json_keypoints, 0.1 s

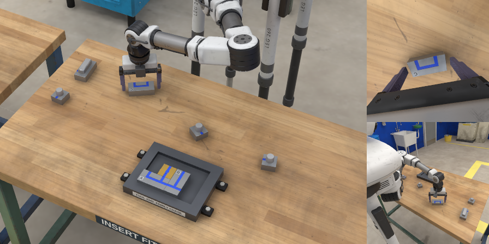R 537 -96 30, 0 1 -100, -67 74 1, 107. Base. Camera 1675 896 1452, -56 -40 -73, -59 81 1
{"arm": {"points": [537.5, -96.6, 149.6, 579.8, -143.1, 29.2, 494.3, -48.6, 30.1]}, "base": [0.0, 0.0, 0.000]}

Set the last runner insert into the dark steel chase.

{"arm": {"points": [537.4, -96.6, 145.6, 579.8, -143.1, 25.2, 494.3, -48.6, 26.0]}, "base": [-0.2, 0.1, 0.000]}
